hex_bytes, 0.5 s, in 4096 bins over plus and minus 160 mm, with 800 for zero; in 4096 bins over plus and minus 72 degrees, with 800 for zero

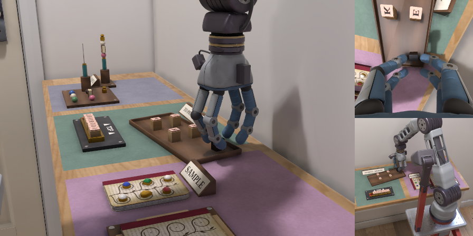R 80 252 683, -1 100 -1, 83 1 56, 27, tips 18 -21 147, 18 21 146, -18 21 147, -18 -21 147. Camera 288, 0 30 95, 100 1 0

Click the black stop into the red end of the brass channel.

8037FE81B800800800E0E8008407FF8007A67E9800800800800800800
